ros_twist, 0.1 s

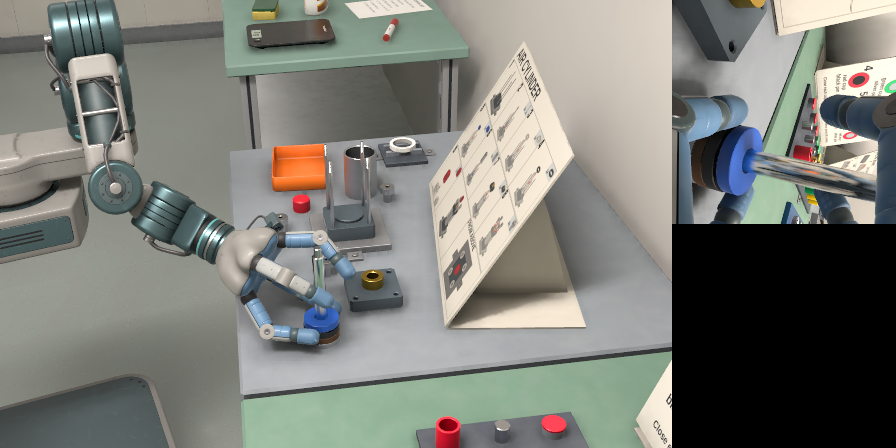R 425 -548 62, 65 -68 -33, -35 -66 67, 77, tips 0 -48 158, 48 0 158, 0 48 158, -48 0 158. Base. Camera 98 -1490 767, 30 81 -51, 93 -37 -4

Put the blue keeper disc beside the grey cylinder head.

twist: {linear: {x: 0.012, y: -0.011, z: 0.004}, angular: {x: 0.42, y: 0.43, z: 0.02}}
gripper: {position: 0.077}
thumb: {thumb_x: 0.000, thumb_y: 0.000, thumb_z: 0.000}
index: {index_x: 0.000, index_y: 0.000, index_z: 0.000}
middle: {middle_x: 0.000, middle_y: 0.000, middle_z: 0.000}
ring: {ring_x: 0.000, ring_y: 0.000, ring_z: 0.000}
cmd_vel: {linear: {x: 0.000, y: 0.000}, angular: {z: 0.00}}
